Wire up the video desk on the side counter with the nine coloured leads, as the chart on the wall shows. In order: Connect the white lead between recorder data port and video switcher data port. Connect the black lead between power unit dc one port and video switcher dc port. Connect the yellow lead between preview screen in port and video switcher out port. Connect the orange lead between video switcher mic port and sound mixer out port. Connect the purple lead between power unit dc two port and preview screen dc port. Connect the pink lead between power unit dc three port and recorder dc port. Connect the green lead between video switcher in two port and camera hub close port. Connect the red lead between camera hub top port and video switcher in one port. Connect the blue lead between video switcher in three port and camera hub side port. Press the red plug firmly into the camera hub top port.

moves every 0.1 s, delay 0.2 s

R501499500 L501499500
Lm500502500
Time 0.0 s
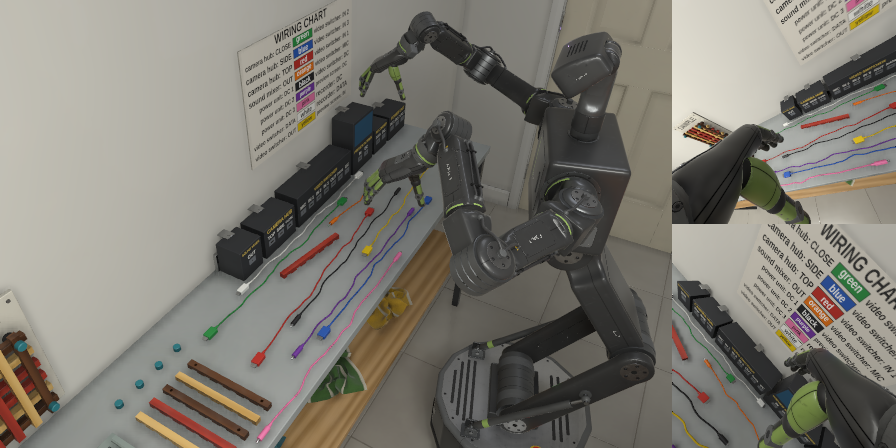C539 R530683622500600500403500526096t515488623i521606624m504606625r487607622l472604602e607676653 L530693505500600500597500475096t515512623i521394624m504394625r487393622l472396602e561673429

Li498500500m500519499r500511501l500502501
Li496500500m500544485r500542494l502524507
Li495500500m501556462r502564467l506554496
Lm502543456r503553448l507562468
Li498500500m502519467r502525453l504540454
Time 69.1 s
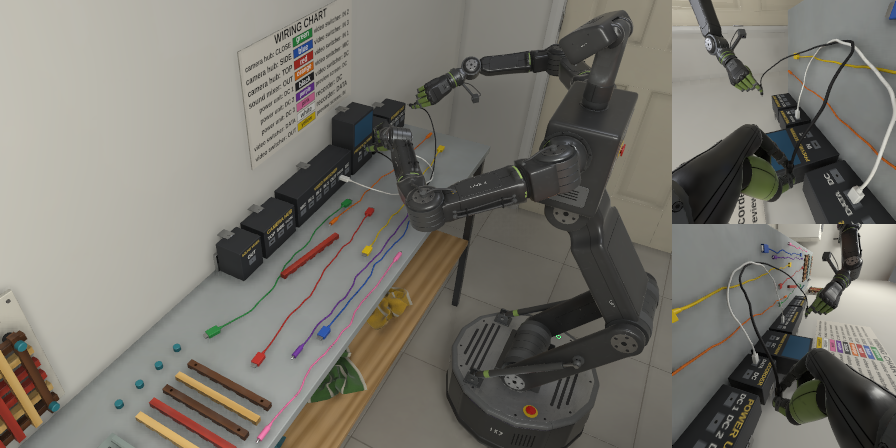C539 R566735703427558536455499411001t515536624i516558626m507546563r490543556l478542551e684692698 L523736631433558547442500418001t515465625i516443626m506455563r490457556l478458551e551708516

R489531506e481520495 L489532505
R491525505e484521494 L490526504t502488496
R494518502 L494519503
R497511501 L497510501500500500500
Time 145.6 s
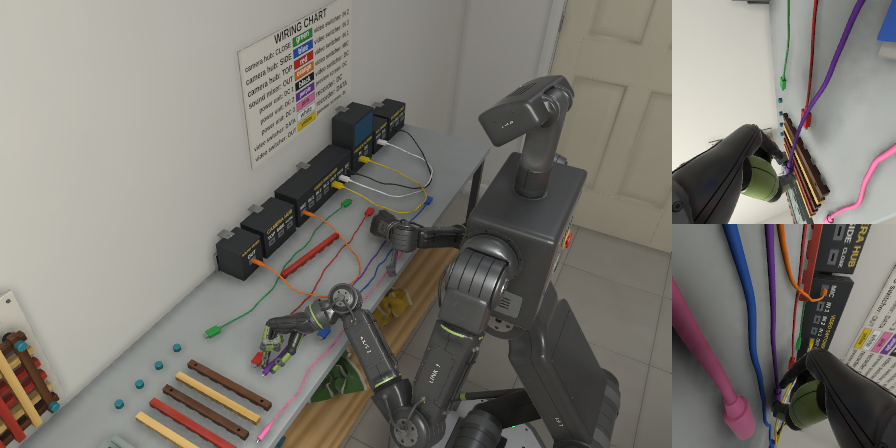C539 R538770574542555572414500551009t515530624i515564625m506543574r490540566l479539559e606759555 L459756440456556429585500447001t516465624i516444626m507455563r490458556l478458551e536754401

Ri500501500
hold
Rt501504500i501496500
R501500500
Rt501505500e502503494
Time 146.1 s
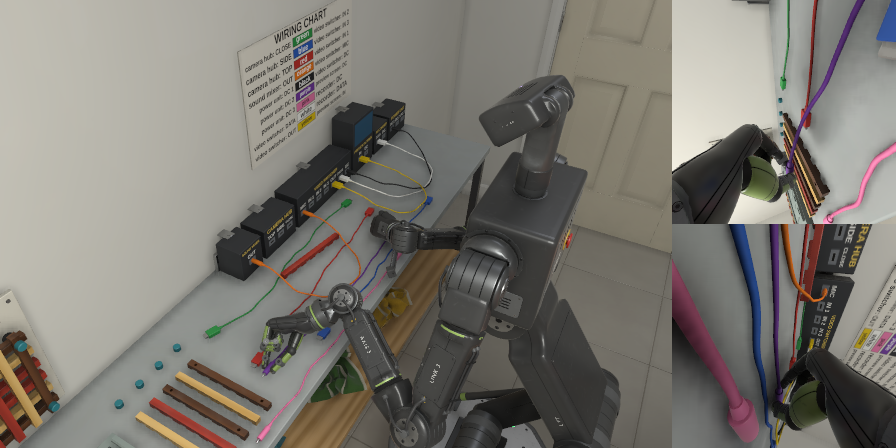C539 R538770574542555572414500551009t514530624i515564625m506543574r490540566l479539559e606760555 L459756440456556429585500447001t516465624i516444626m507455563r490458556l478458551e536755401

Rt500505500i500494500
Rt500504500i500494500
Rt500504500i501493500
Rt500503499i501493498
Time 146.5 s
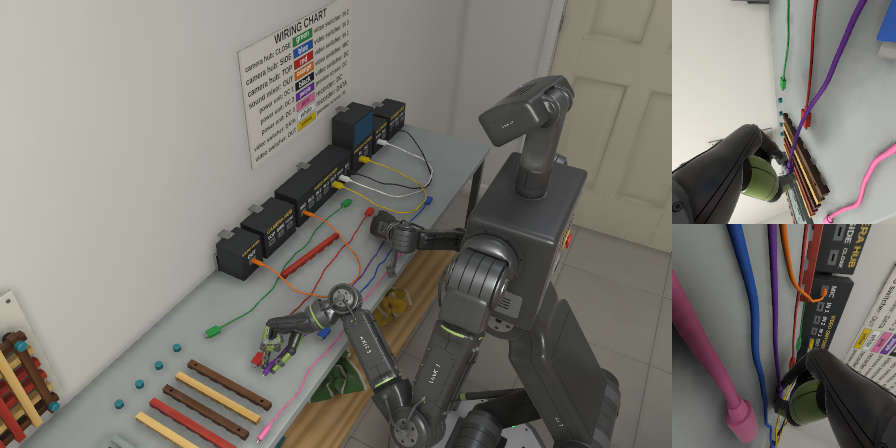C539 R537770574542555572414499551002t515536625i515561626m506543574r490540566l479539559e606760553 L459756440456556429585500447001t516465624i516444626m507455563r490458556l478458551e536755401

Rt502512495i503485494m500500498r500500498l500500498
Rt502521492i504477490m501500497r500500497
Rt503524490i505475489l501500497
Rm500500497r500500497
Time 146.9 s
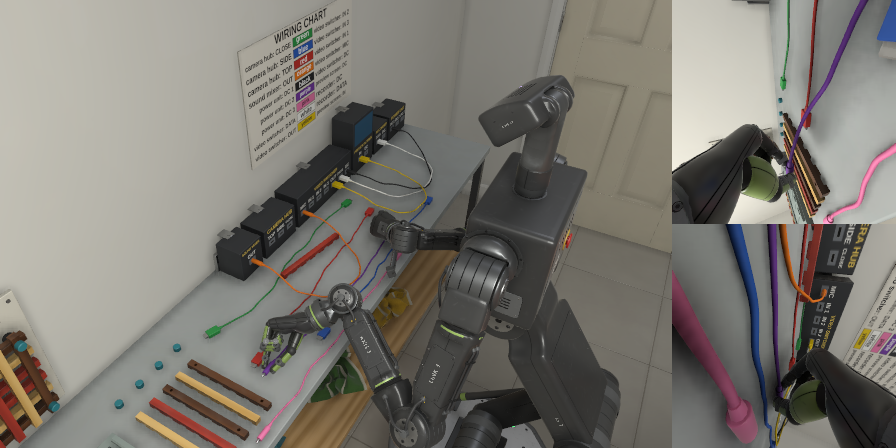C539 R537770574542555572414499551000t515536624i516559626m506544574r490540565l478539559e606760553 L459756440456556429585500447001t516465624i516444626m507455563r490458556l478458551e536755401

Rm500500497r500500497l501501498e501501496
Rm500500497l501500498
Rm500500497r500500497l500500498e502503492
hold
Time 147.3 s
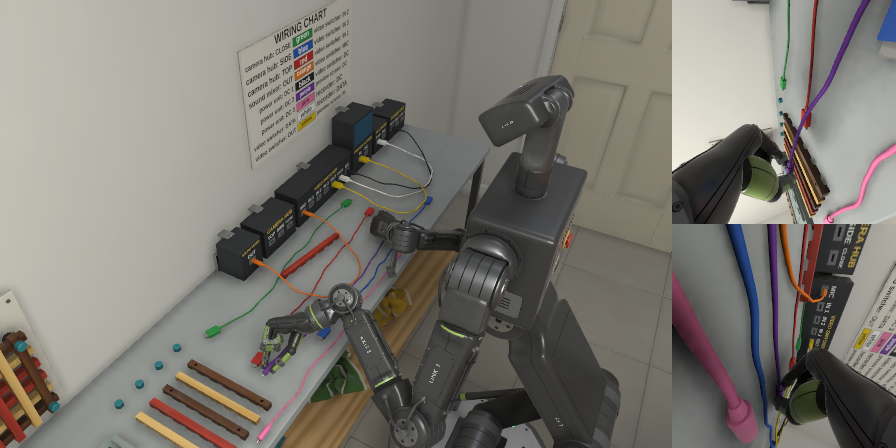C539 R537770574542555572414499551000t515538624i516559626m506544569r490540561l479540555e607761552 L459756440456556429585500447001t516465624i516444626m507455563r490458556l478458551e536755401

Rm500500497r500501497l500500498e502502494
hold
Rm500500497r500501498l500501498
hold
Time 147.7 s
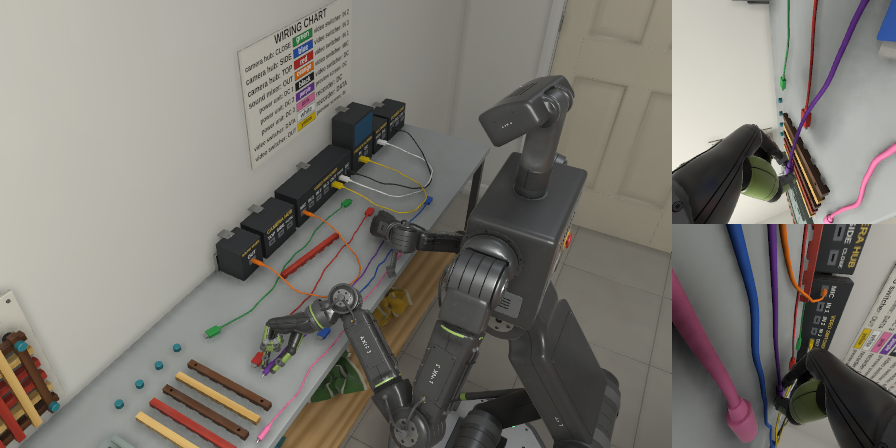C539 R537770574542556572414499551000t515538624i516559626m507544567r490540558l479540553e607762550 L459756440456556429585500447001t516465624i516444626m507455563r490458556l478458551e536755401

R502500500m500501497r499501499
R502497500
R503493500r499501499l500501499 L502499500
R505484498500500500500t502516494i503483493r500501499 L505498499
R507475495500499500500t501510497i502489496e498501493 L508495499
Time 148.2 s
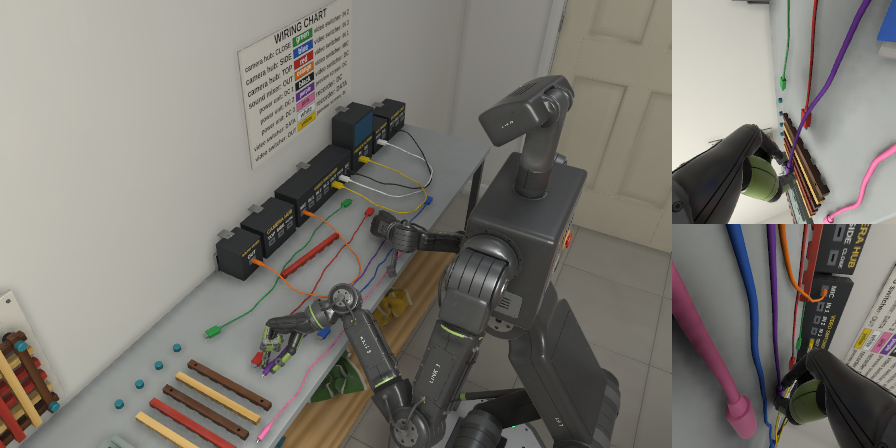C539 R538769574542556572414500551000t515537624i516558626m507545563r490542557l478541552e607762550 L459756440456556429585500447001t516465624i516444626m507455563r490458556l478458551e536755401

R508465493500497500500r500501499e496502489 L510488500500502500500
R508457492500496500500t501510497 L511480501500505500500
R504451494501493500500t502512496i502487496 L508470504500507500500
R498450497501491500500t502514495i502485495e477497495 L503462507500509500500
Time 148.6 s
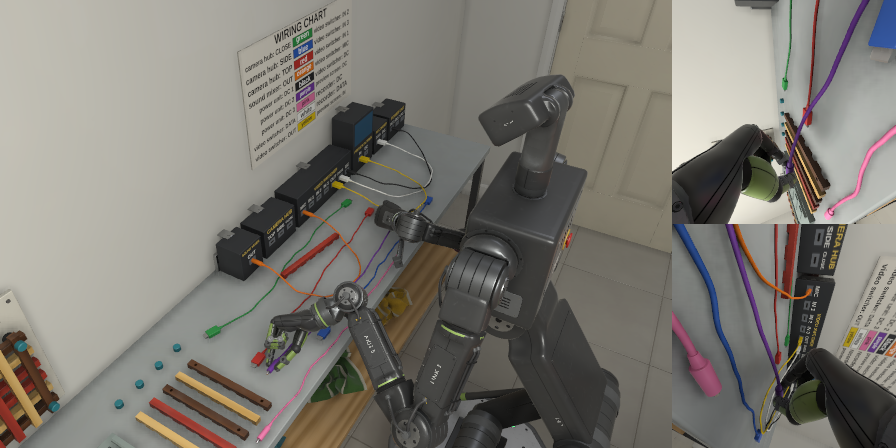C539 R541757571540556573412500548000t515537624i516559626m507545563r490542556l478542551e606762547 L462753440455556431584500445001t516465624i516444626m507455563r490458556l478458551e537754400

R494455500500491500500t502512496i502487496e474496493 L499460509500510500500
R493461501500492500500t502514495i503485494 L497463507500509500500
R495472501501494500500t501512496i502487495 L497473506500506500500
R497483501501496500500t501510497i502489496 L499483504500504500500
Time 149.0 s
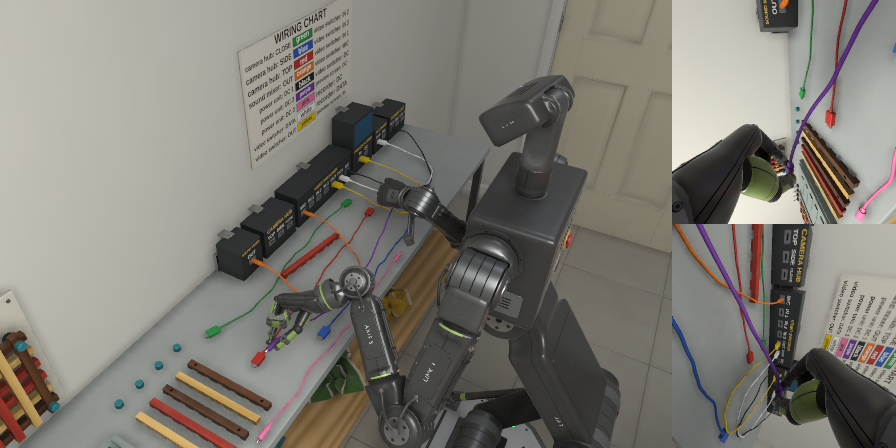C539 R539737570530556577407500536000t515537624i516559626m507545563r490543556l478542551e597761546 L463737443446556437576500434001t516465624i516444626m507455563r490458556l478458551e530751400

R499492501 L501490502
R501497501
hold
hold
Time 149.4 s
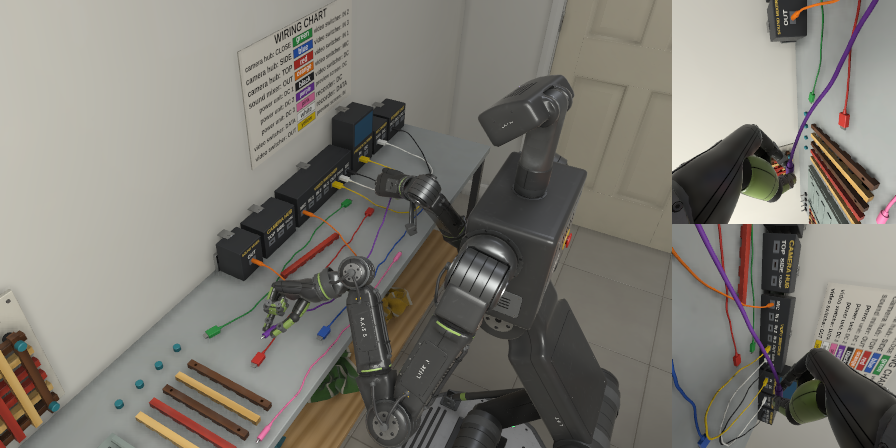C539 R537731571526555579405500531000t515536624i516559626m507545563r490543556l478542551e591758547 L462731444443556440572500431001t516465624i516444626m507455563r490458556l478458551e524749402

hold
hold
hold
R502500501
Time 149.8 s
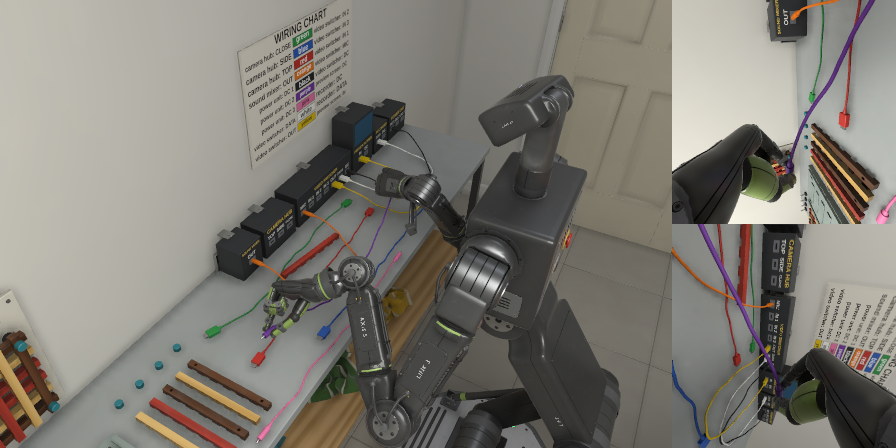C539 R537731571526555579405500531000t515536624i516559626m507545563r490543556l478542551e591758548 L462731444443556440572500431001t516465624i516444626m507455563r490458556l478458551e524749402

hold
hold
hold
B500498500
B500492500
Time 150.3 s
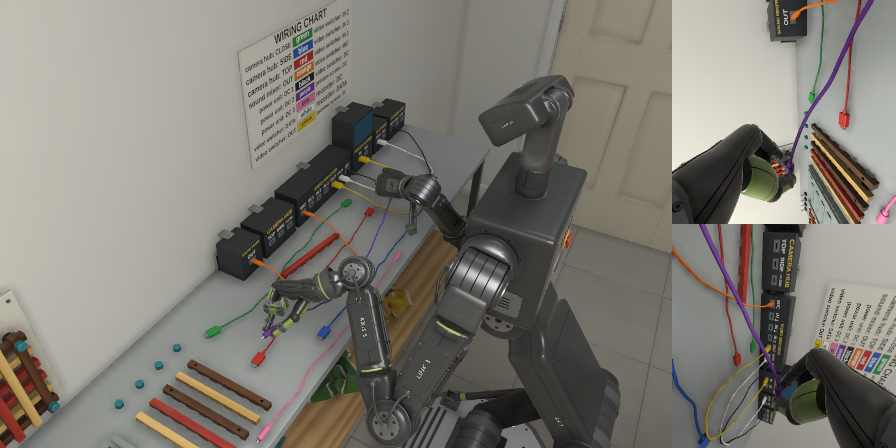C539 R537731571526555579405500531000t515536624i516559626m507545563r490543556l478542551e591758548 L462731444443556440572500431001t516465624i516444626m507455563r490458556l478458551e524749402

B500482500
B500472500
B500464500
B500456500
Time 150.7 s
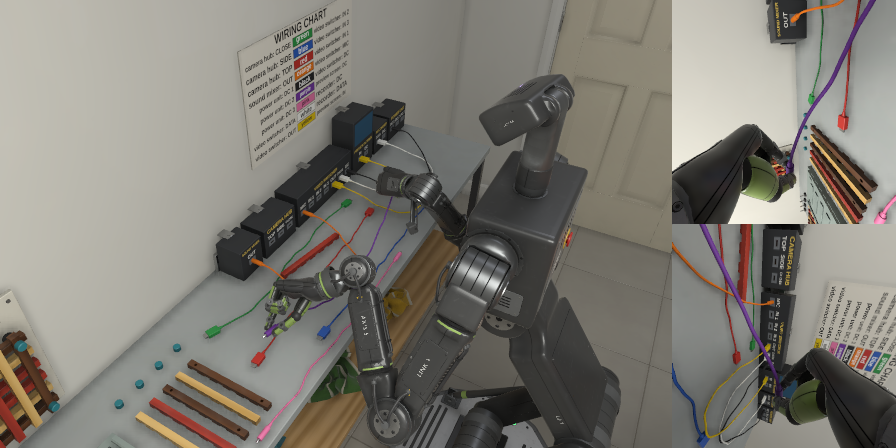C539 R539731575526555579405500531000t515536624i516559626m507545563r490543556l478542551e595758554 L464731448443556440572500431001t516465624i516444626m507455563r490458556l478458551e527749408

B500449500
B500443500
Rt502511496 B500439500
B500436500
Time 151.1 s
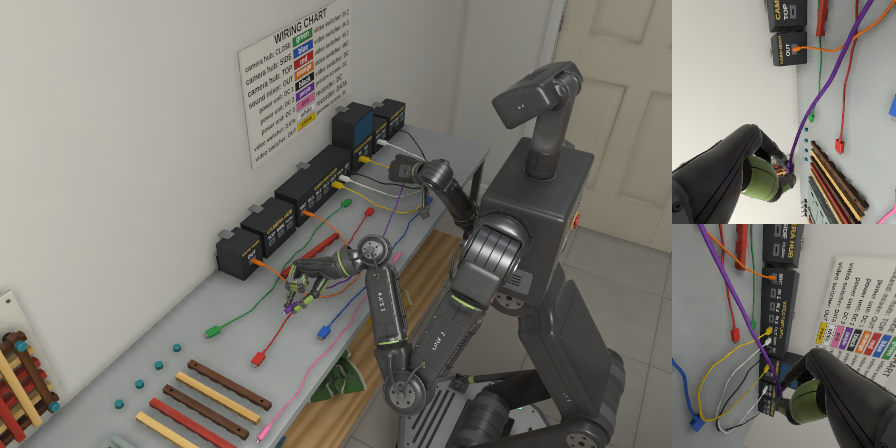C539 R550731593526555579405500531000t515536624i516559626m507545563r490543556l478542551e606758573 L475731466443556440572500431001t516465624i516444626m507455563r490458556l478458551e538749427

B499434500
B499433500
B500432500
Lt500487496 B500435500
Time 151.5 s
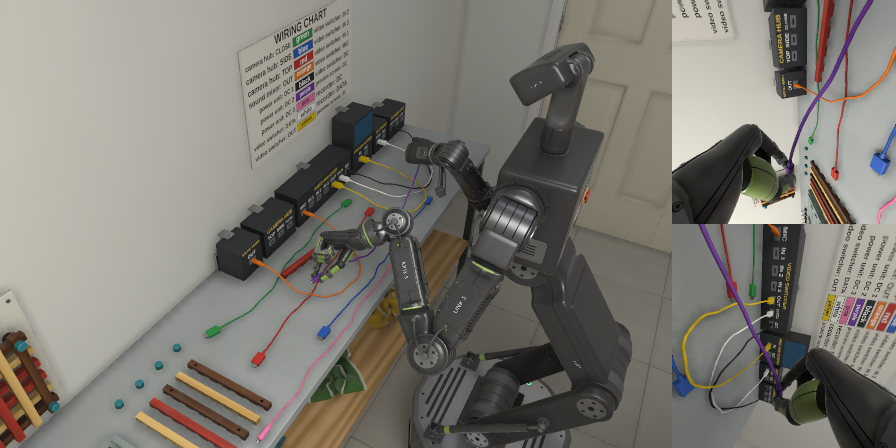C539 R563731615526555579405500531000t516537624i516559626m507545563r490543556l478542551e617758591 L488731488443556440572500431001t516465624i516444626m507455563r490458556l478458551e550749445

B500438500
B500443500
B500448500
B500455500
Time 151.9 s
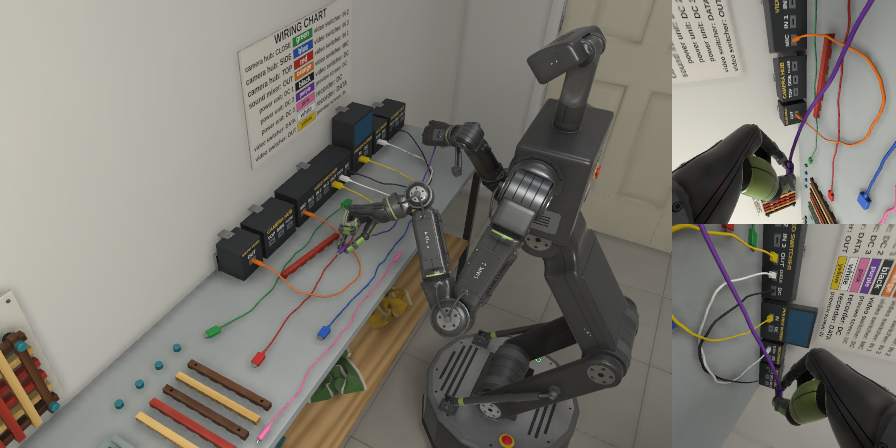C539 R580731642526555579405500531000t516537624i516559626m507545563r490543556l478542551e635758621 L504731515443556440572500431001t515465624i516444626m507455563r490458556l478458551e568749475

B500462500
B500470500
B500479500
L499500497 B500489500
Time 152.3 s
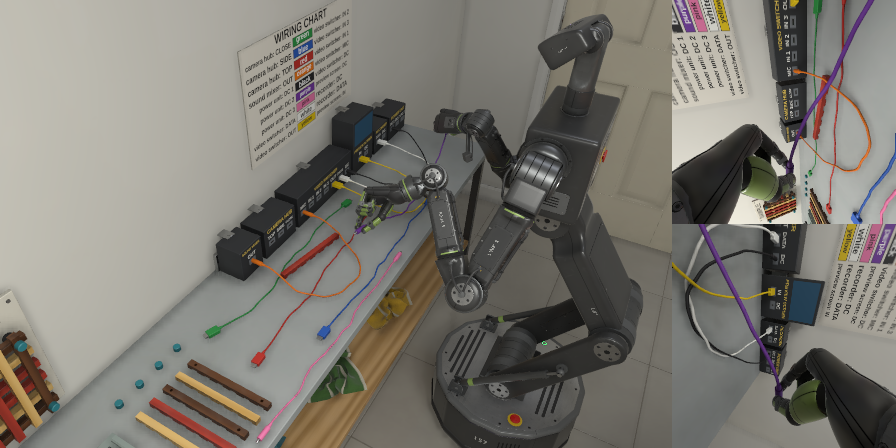C539 R590731659526555579405499531000t516537624i516559626m507545563r490543556l478542551e644758636 L514731532443556440572500431001t515465624i516444626m507455563r490458556l478458551e577749490

hold
hold
hold
hold
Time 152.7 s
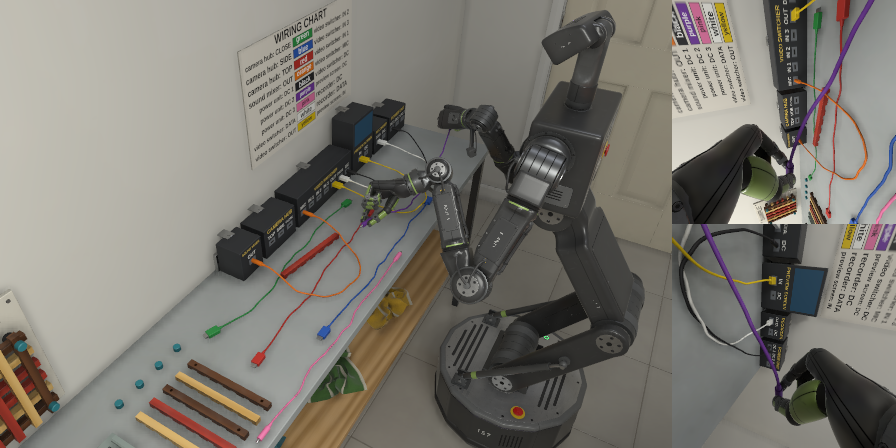C539 R592731662526555579405500531000t516537624i516559626m507545563r490543556l478542551e645758638 L516731535443556440572500431001t515465624i516444626m507455563r490458556l478458551e578749492

hold
R502498504500498500500 L504497507500502500500
R501496505500495500500 L505495512500505500500
R499494508500492500500 L507492522500508500500
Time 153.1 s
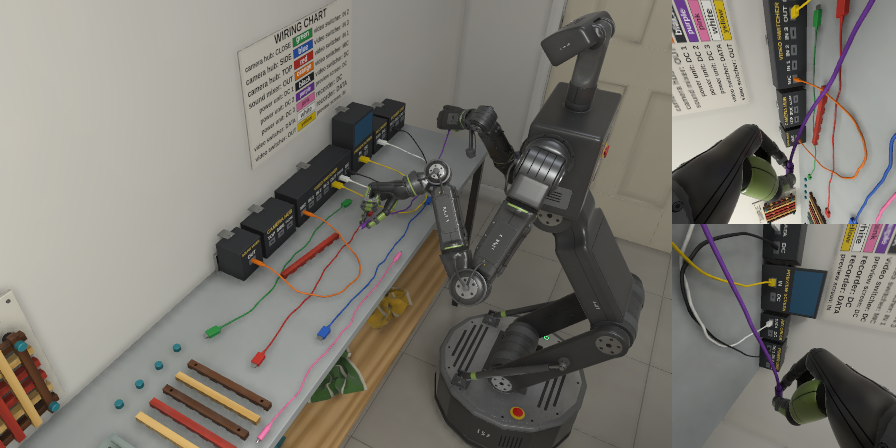C539 R592731662526555579405500531000t516537624i516559626m507545563r490543556l478542551e645758639 L516731535442556440572500431001t515465624i516444626m507455563r490458556l478458551e578749493

R499491512500488500500 L510490531500512500500
R499489516499485500500 L512488540500515500500
R499488518499483501500t501512496i501488496 L513487546500517500500
R499487519500482501500t502515495i502485495 L514486547500518500500t501485495i502513495
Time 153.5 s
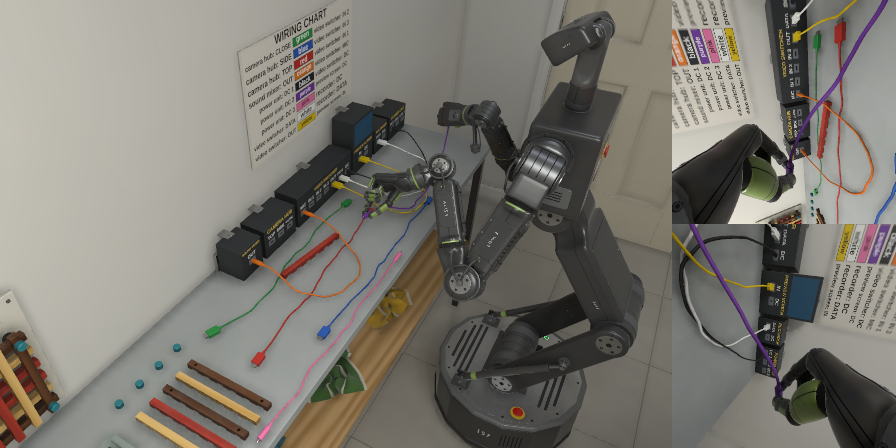C539 R590728666514555582401500517000t516537624i516559626m507545563r490543556l478542551e648757644 L519728546434556449561500421001t515465624i516444626m507455563r490458556l478458551e573749500

R499487519500482500500t502517494i503483494 L515486546500519500500t502483494i503515494
R499488519500483500500t502519493i503481492 L515486545501518499500t502481493i503518493
R498489518499483500500t503521492i504478491 L515487546501517499500t502479492i504520492
R498490519498483500500t503523490i505476489 L515489547500517499500t502477490i504523490
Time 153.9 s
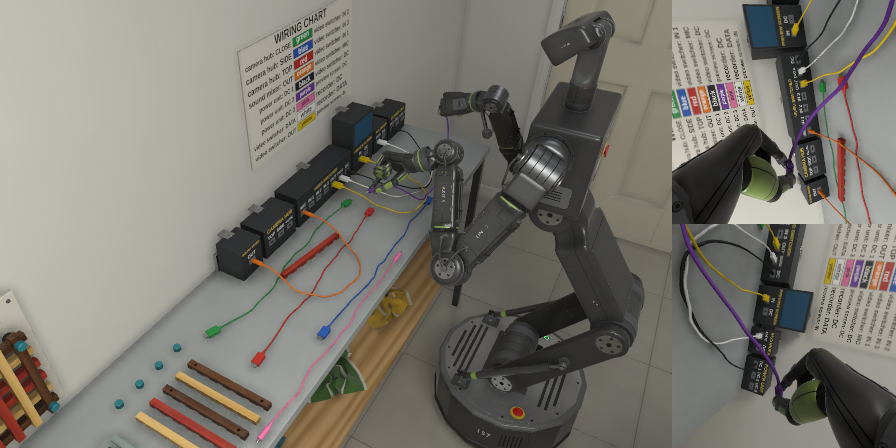C539 R588723675491555583401500490000t516537624i516559626m507545563r490543556l478542551e654755652 L524722568423556469537499407001t515465624i516444626m507455563r490458556l478458551e566748513

R498491520498484500500 L514491548500516498500t502480492i502521491
R497493520498486499500 L513493548500515497500t505484494i497519492
R497494519497487498500 L514494548501514496500t509483494i499521491
R497494519497487499500 L514494548501514496500t510481493i497524489
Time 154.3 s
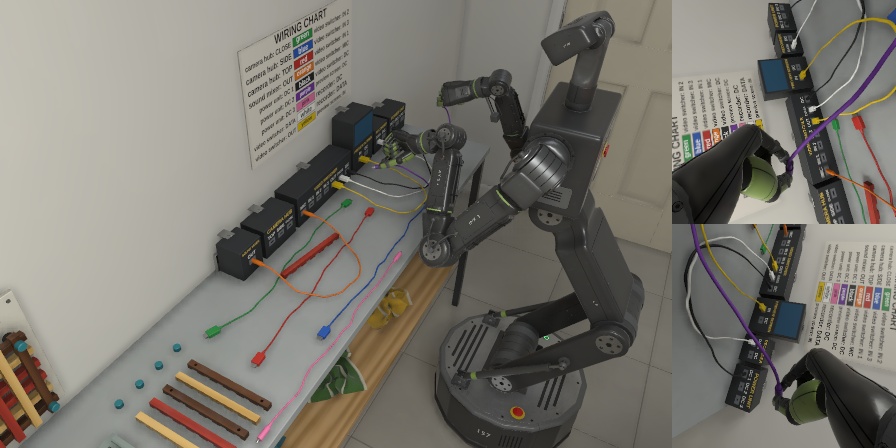C539 R586719682474557578405500468000t516537624i516558626m507545563r490543556l478542551e658753659 L529719587420558485517498401000t510461623i521444627m507455563r490458556l478458551e563746525

R497495519497487499500 L513493548500514496500t511479491i500526487e489484526
R496495520497486498500 L513493548500513496500t512477491i503526488e481476518
R496494520497486498500t501516494i503483493 L513494547500513496500e481474516
R496494519497487499500t501513496i503486495 L513495547501514496500i504525489e482471514
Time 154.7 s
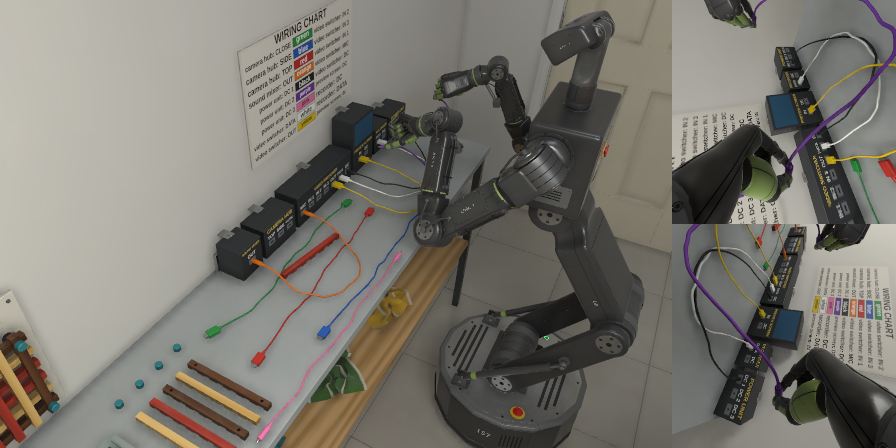C539 R584718691461560569413501450000t516538624i516558626m507545563r490543556l478542551e661748666 L535717609422562502495497400000t511463623i517443627m507455563r490458556l478458551e560741539

R496494519497487499500t501516494i503483493 L513494547501514496500e481468513
R496493520498487498500t501510497i502489496r500501500 L512494547501514496500t502476490e482464514
R496495519498487498500 L511495547501514496500t499477490e489470517
R496499518498488500500 L509499543501513497500e500483520
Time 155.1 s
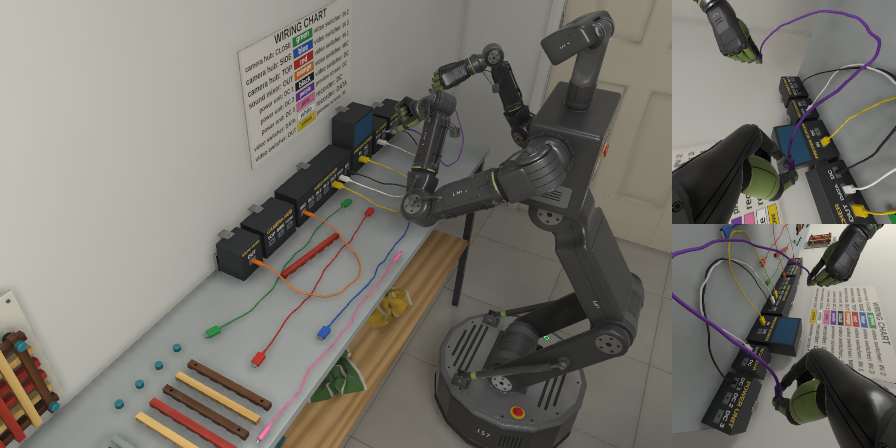C539 R581715701448565555428500431000t516537624i516558626m507545563r490543556l478542551e659740675 L542715634428567518473498404000t522463624i516444626m507455563r490458556l478458551e550723549

R495505517499488501500 L507505539501513499500t496478490
R493516515501489503500 L502517530503512502500
R491528511503490505500 L496529521505511504500
R489538508505491506500 L490539512505510506500t495478490i505525488
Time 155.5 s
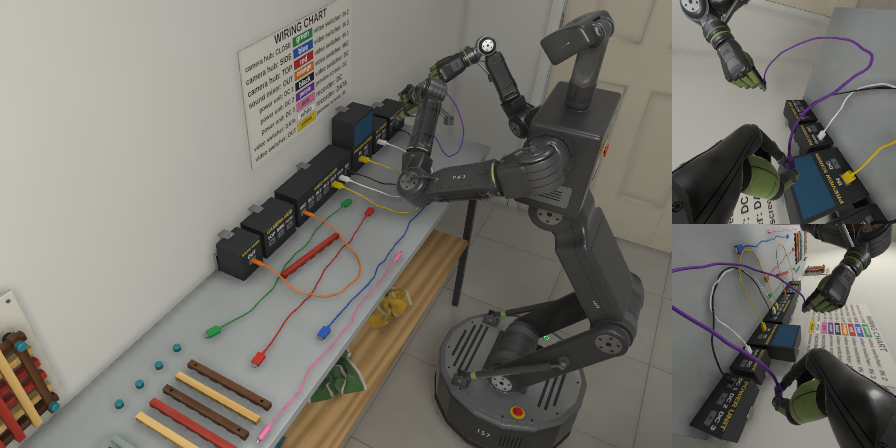C539 R579717709438566543442499418000t516536624i516558625m507545563r490543556l478542551e658737677 L546716654435569532455499411000t522463624i516444626m507455563r490457556l478458551e551719556

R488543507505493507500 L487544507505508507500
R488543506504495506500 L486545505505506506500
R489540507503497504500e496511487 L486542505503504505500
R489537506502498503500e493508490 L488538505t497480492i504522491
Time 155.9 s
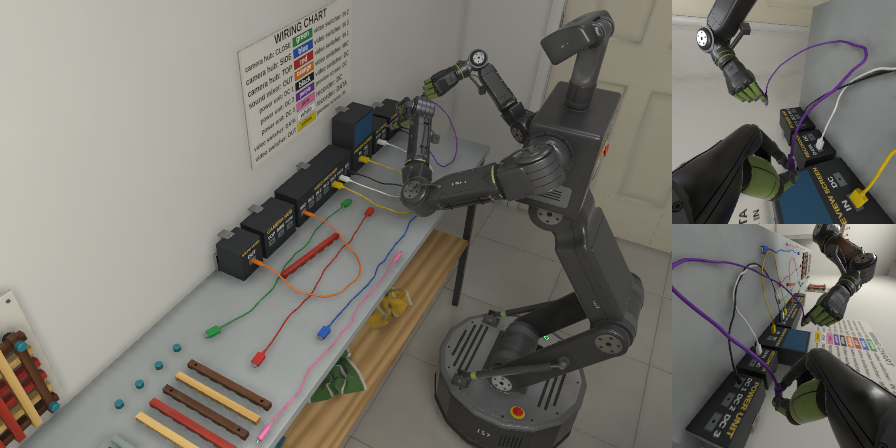C539 R573734713427557537453499412000t516536624i516558625m507545563r490543556l478542551e660743672 L542734661435561545443500418000t520463624i516444626m507455563r490457556l478458551e554729550

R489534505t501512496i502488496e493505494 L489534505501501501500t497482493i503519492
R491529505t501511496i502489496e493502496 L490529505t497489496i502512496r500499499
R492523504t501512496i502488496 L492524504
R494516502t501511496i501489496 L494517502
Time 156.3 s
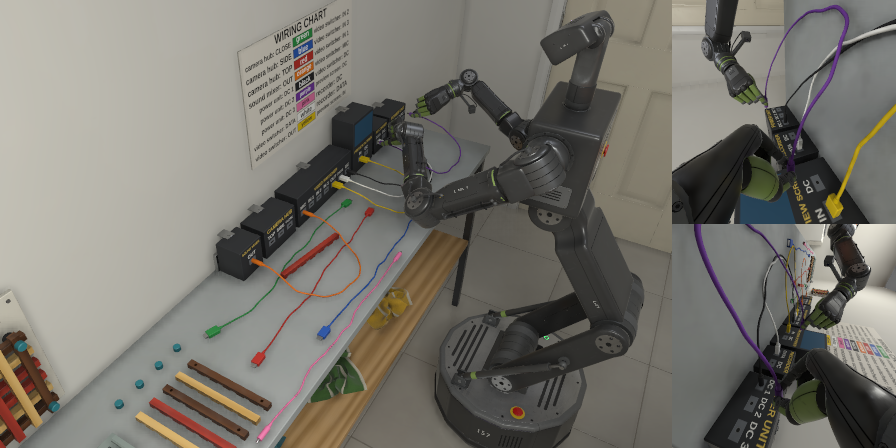C539 R568751717424554536456499410000t515537624i516558626m507545563r490543556l478542551e657746668 L536750664434558548441499419000t516464624i516443626m507455563r490457556l478458551e557733549

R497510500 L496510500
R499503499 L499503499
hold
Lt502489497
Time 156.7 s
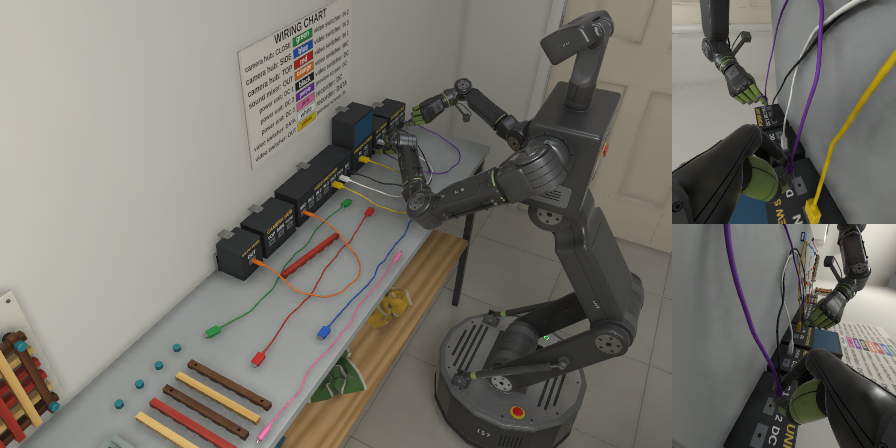C539 R565758718424554536456499410000t515537624i516559625m507545563r490543556l478542551e656746668 L534757665434558548441499419000t513464624i516443626m507455563r490457555l478458551e558734550

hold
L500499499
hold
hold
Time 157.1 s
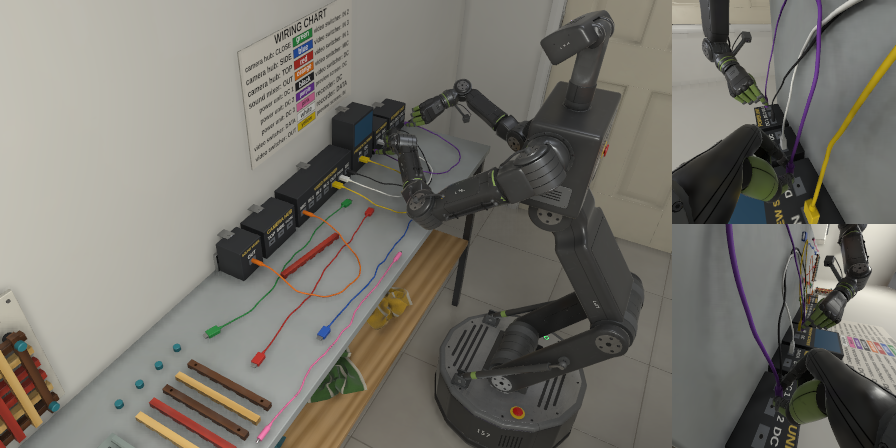C539 R565758718424554536456499410000t515537624i516559625m507545563r490543556l478542551e656746668 L534757665434558548441499419000t513464624i516443626m507455563r490457555l478458551e558734550

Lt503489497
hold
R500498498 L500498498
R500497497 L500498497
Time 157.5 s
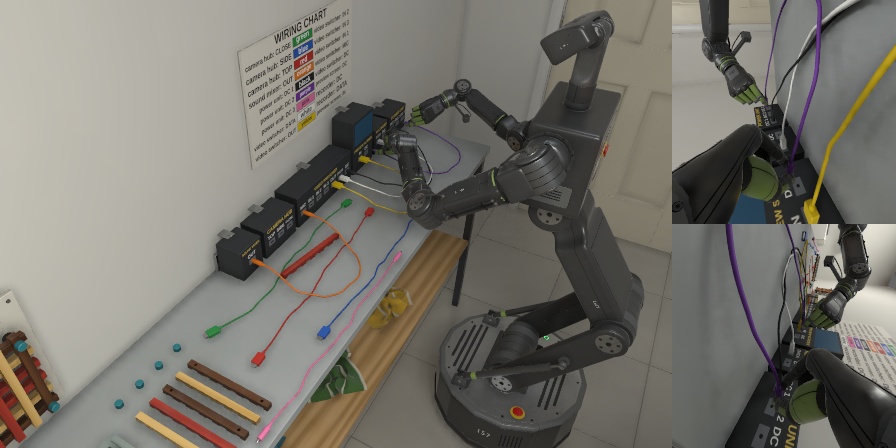C539 R565758718424554537456499410000t515537624i516559625m507545563r490543556l478542551e656746668 L534757665434558548441499419000t514464624i516443626m507455563r490457555l478458551e558734550

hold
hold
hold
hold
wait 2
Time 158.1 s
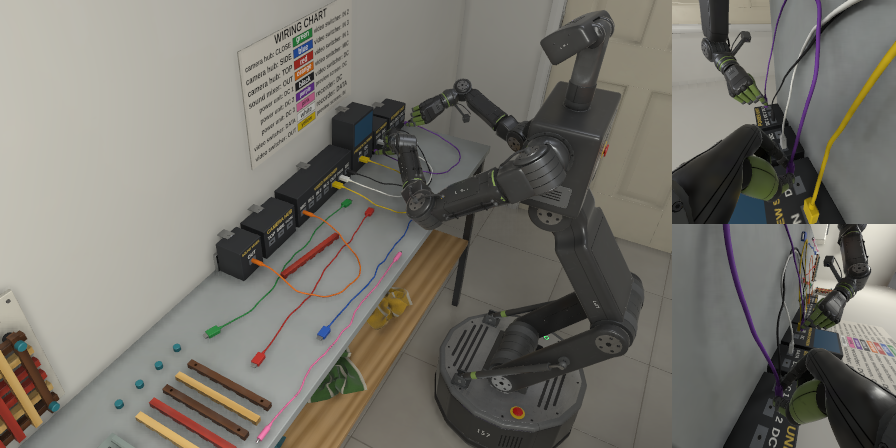C539 R565757718424554537456499410000t515537624i516559625m507545563r490543556l478542551e656746668 L533757665434558548441499419000t514464624i516443626m507455563r490457555l478458551e557734549

hold
Lt503488496
hold
hold
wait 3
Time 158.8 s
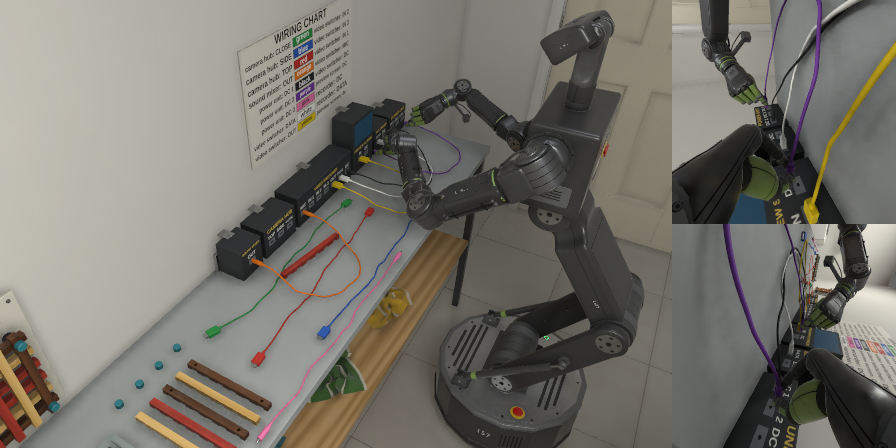C539 R565757718424554537456499410000t515537624i516559625m507545563r490543556l478542551e656746668 L533757665434558548441499419000t515464624i516443626m507455563r490457555l478458551e557734549

hold
R498500500500501499500 L499500499500499500500
R496502501500502498500 L496502500
R494503502500502498500 L494505501500498499500
R493504503500502498500 L493506502500497499500
R494504503500503499500 L494504502501497500500
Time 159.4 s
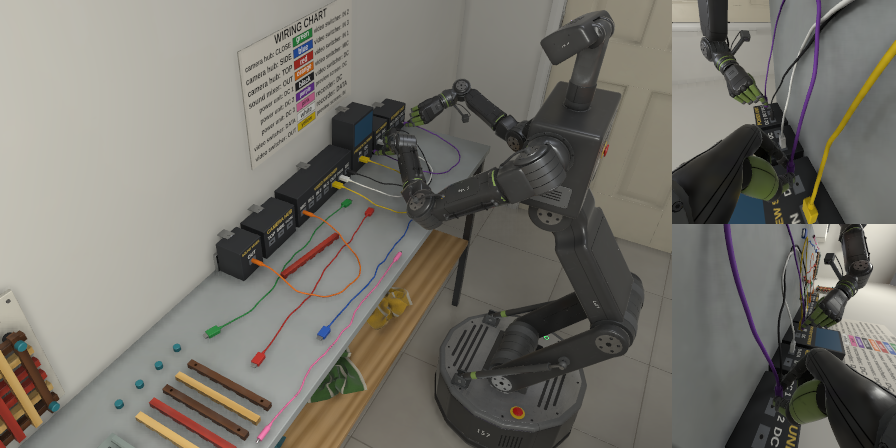C539 R564758718425555538455499411000t515537624i516559625m507545563r490543556l478542551e655745668 L533758665434558548441499419000t515464624i516443626m507455563r490457555l478458551e558734550

R496502502500502499500 L496502501
R499500500500501499500 L498501499
hold
hold
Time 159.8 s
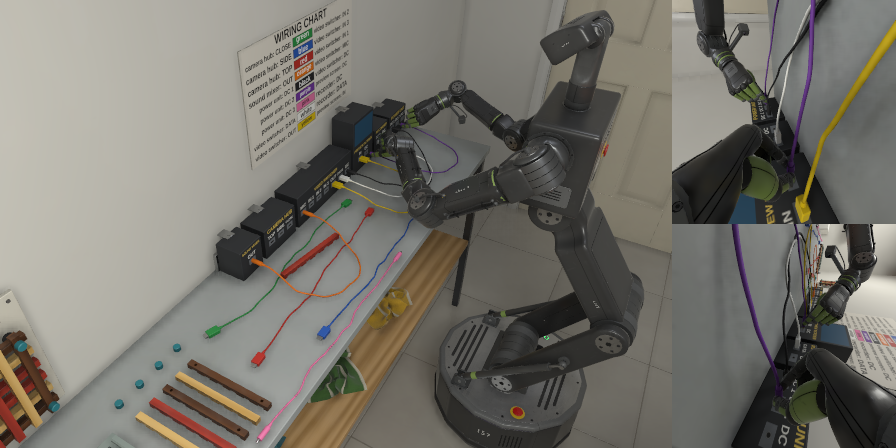C539 R562760720428557540452500412000t515537624i516559625m507545563r490543556l478542551e653744668 L530761667432558545444500417000t515464624i516443626m507455563r490457555l478458551e559734552

R500498499
hold
hold
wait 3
Rt501512496i502488496
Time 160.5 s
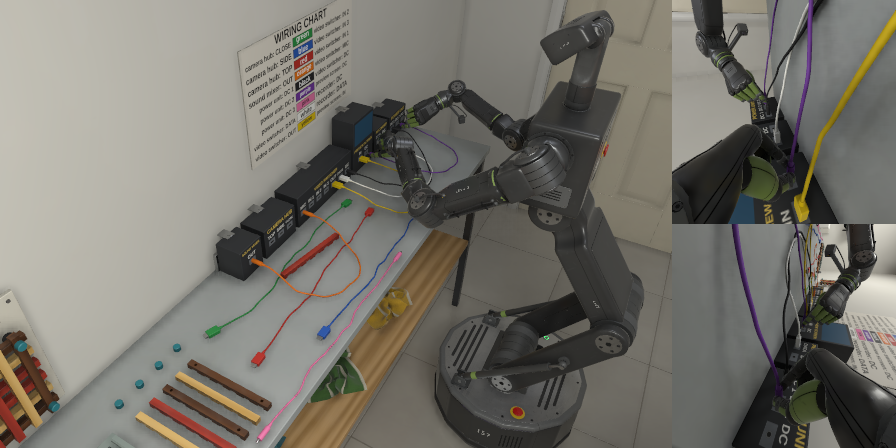C539 R562760720428557540451500413000t515537624i516559625m507545563r490543556l478542551e653744668 L530761667432558545444500417000t515464624i516443626m507455563r490457555l478458551e559734552

R501498499t501513496 L499498498500499501500t503487496i503514495
R499498500499500500500i502487496 L497498499
R497498501 L497499500501500501500
R497499501 L497499501
R498499500 L498499500
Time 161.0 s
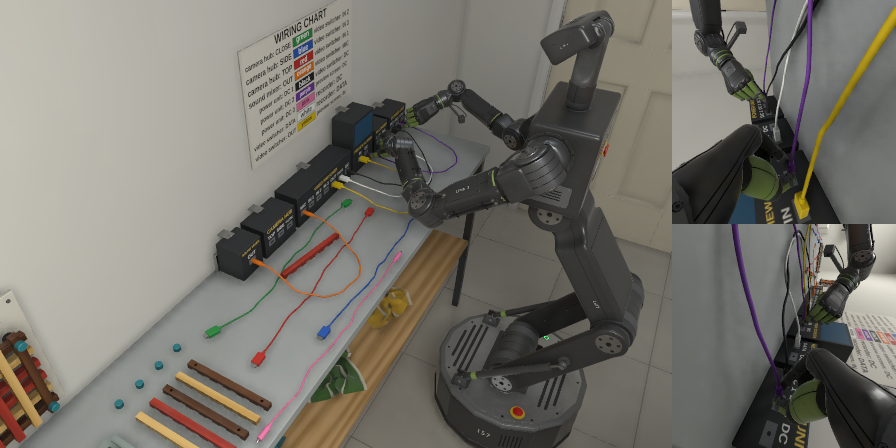C539 R561760721428558539451499413000t515537624i516559626m507545563r490543556l478542551e652743669 L528760667431557545445500417000t516464624i517443626m507455563r490457555l478458551e559734552

R499498500 L499498500
R499498500 L498499499t500491496i501512495
R498498500 Lt500488496i501515494
Rt501516494i503483494 L499499499t498500502i499500501m499501512r500503511l501503509
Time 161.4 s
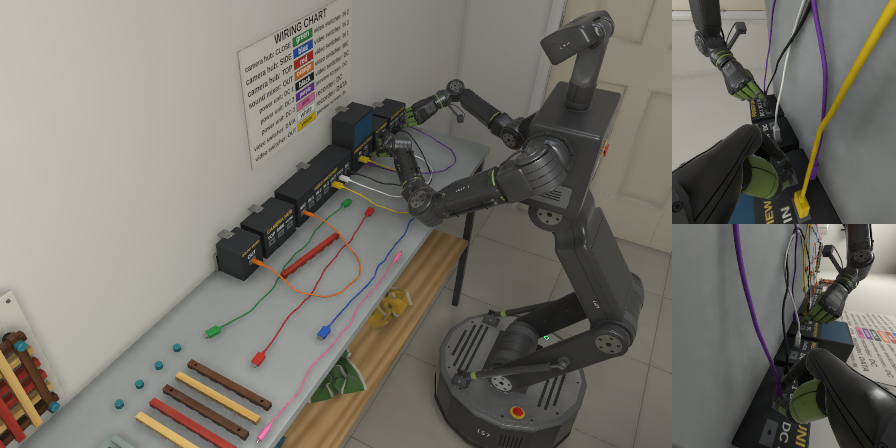C539 R560760721428558539452499413000t515537624i516559626m507545563r490543556l478542551e651743669 L527760667431556545445500417000t517459623i518449625m507455563r490457555l478458551e559733552

Rt502519493i504480492 Li500500501
Rt502521491i504478490 Lt500498501
R500499499t502523490i504476489 Lt501492497i502509497m500500502r500500502l500500502
Lt502482493i503519493m501500497r500499498l500499498
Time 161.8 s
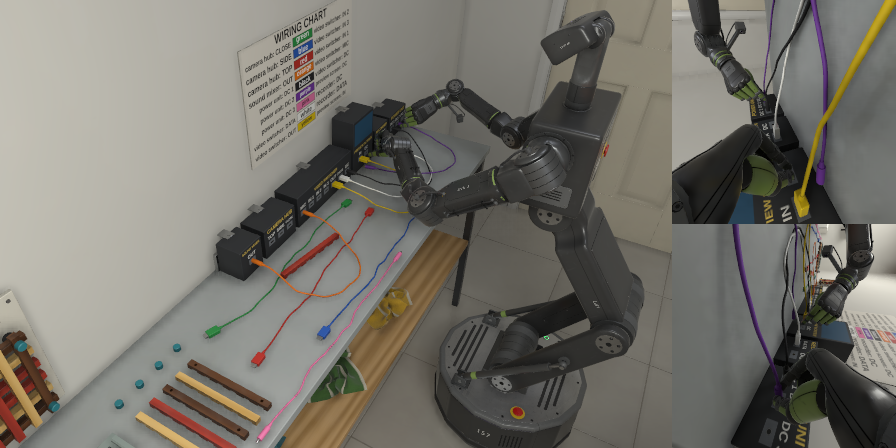C539 R560760722428558539451499413000t516538624i519558626m507545563r490543556l478542551e651743669 L527761667431556545445500417000t515460625i517448626m506456574r490460566l479461559e559733553

Lt503473487i505528486r500500497l501500497
R500498498t505523490 Lt503472487i505529485m500500497r500500497l501500497
Lt504473486i505527485m500500497r500500497l501500498
Rt504521491i504479491 Lt504479490i504522489m500500497r500500497l501500498
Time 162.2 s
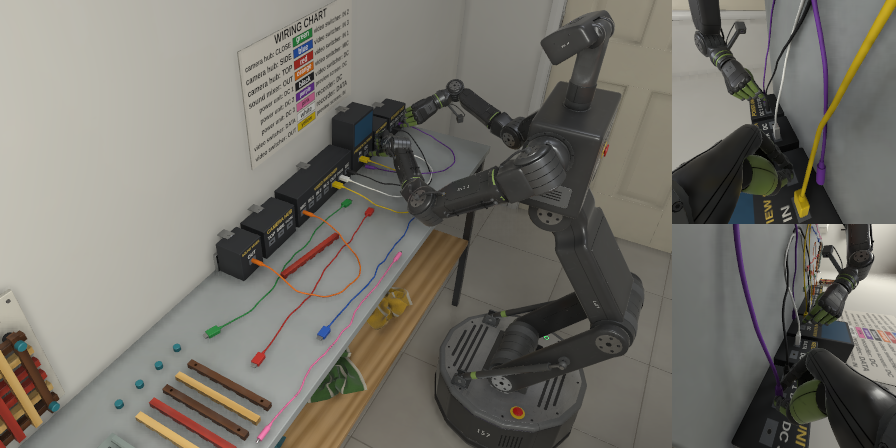C539 R560760721428558539451499413000t514538624i516558625m507545563r490543556l478542551e651743669 L527760667431556545445500417000t514458624i518450625m507456571r490459564l479461557e559733553

Rt503513495i502487495 Lt504489495i503511495m500500497r500500497l500500498
Rt503512496i502488496 Lt503493497i502507497m500500497r500500497l500500498
Lt502499499i501501500m500500497l500500498
Lm500500497r500499498l500499498
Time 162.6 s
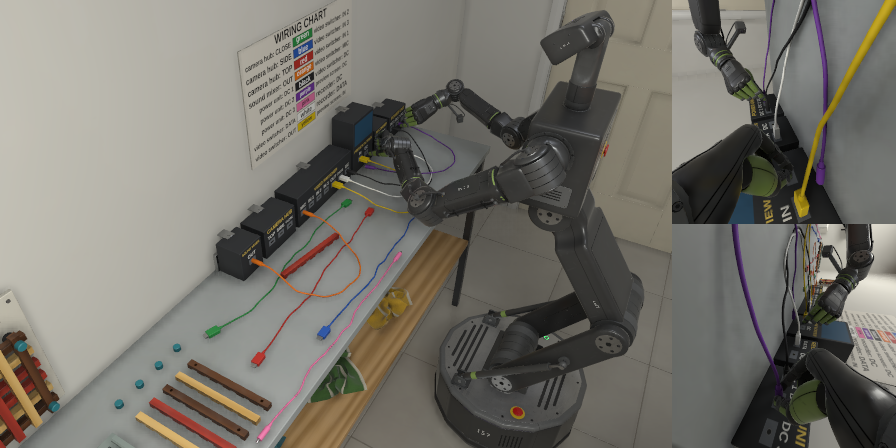C539 R560760721428558539451499413000t515537624i516559626m507545563r490543556l478542551e651743669 L527761667431556545445500417000t514458623i521450625m506456567r490460560l479461554e559733552

Lt500499499i499502499m500499499l500499499
R499498499 Lm500500501r500499500l500499500
Lm500500502r500499501l500500501
R498499500t501513496i502485495 Lm500500502r500500502l500500502
